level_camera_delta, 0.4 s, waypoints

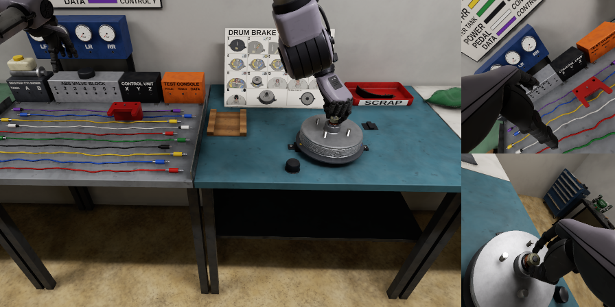R 317 514 813, 1 100 0, 57 -1 -82, 12, tips 14 27 124, 22 64 125, 5 45 63, -12 42 56, -28 39 51. L -526 374 937, 0 100 0, -3 0 -100, 96, tips 15 12 123, 26 -105 124, 5 -106 125, -16 -106 122, -40 -102 103. Base. Camera 635, -1 63 78, 100 1 0

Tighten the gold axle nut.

R502500498499402501506t500496500i500504500m500500501r500499500l500500501 L500500500 B500500500
